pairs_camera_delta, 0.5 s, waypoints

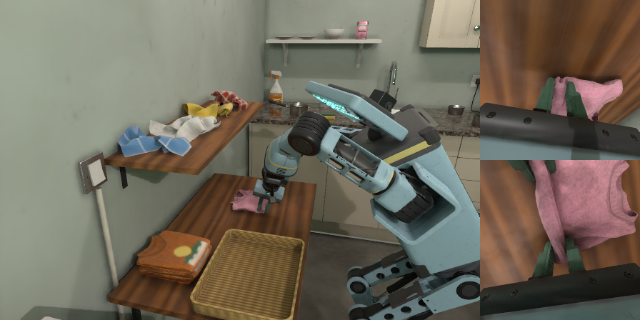R 127 151 1428, -30 93 22, -92 -35 20, 21. L 92 195 1327, -19 78 60, -95 -30 9, 20. Base. Camera 1491, -1 -93 -37

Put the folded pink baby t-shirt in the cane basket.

R: position x=-5 y=-1 z=+1 rotation rx=+0.8 ry=-1.0 rz=+5.6 grip=-13 | L: position x=-6 y=-1 z=+0 rotation rx=+0.9 ry=-1.4 rz=+2.5 grip=-13 | base forward=+0 left=+0 turn_left=+0.0
